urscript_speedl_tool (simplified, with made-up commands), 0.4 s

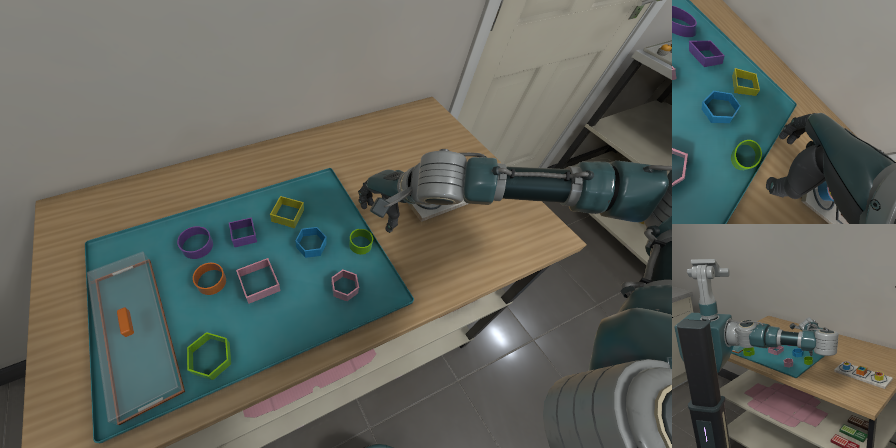R 108 580 459, 1 100 1, -53 0 84, 62, tips 15 8 124, 24 85 125, 6 86 126, -10 40 66, -22 39 59. Base. Camera 1493, 2 80 60, 100 -3 0

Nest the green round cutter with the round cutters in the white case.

speedl(in_tool([0.082, 0.000, 0.054, 0.00, 0.00, -0.03]), a=5)
rq_move(90)
set_thumb([0.000, 0.000, 0.000])
set_index([0.000, 0.000, 0.000])
set_middle([0.000, 0.000, 0.000])
set_ring([0.000, 0.000, 0.000])
set_little([0.000, 0.000, 0.000])
set_base([0.000, 0.000, 0.000])
